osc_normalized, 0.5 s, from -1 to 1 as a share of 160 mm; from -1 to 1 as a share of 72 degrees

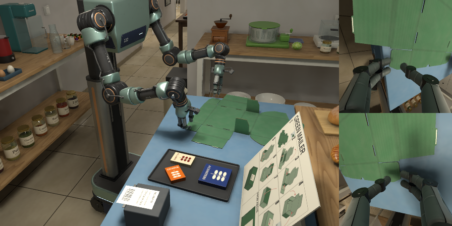R 517 -186 46, 6 43 -90, -9 -90 -44, 20, tips 0 -19 146, 12 18 147, -12 18 147. L 517 191 45, 6 -43 -90, 9 -89 44, 20, tips 0 19 146, 12 -18 147, -12 -18 147. Base. Camera 979 -1244 734, -41 77 -48, 89 46 -3

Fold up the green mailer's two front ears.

[0.019, 0.017, -0.113, 0.000, 0.000, 0.000, 0.68, 0.000, 0.000, 0.000, 0.000, 0.000, 0.000, 0.000, 0.000, 0.000, 0.017, -0.016, -0.108, 0.000, 0.000, 0.000, 0.68, 0.000, 0.000, 0.000, 0.000, 0.000, 0.000, 0.000, 0.000, 0.000, 0.000, 0.000, 0.000]
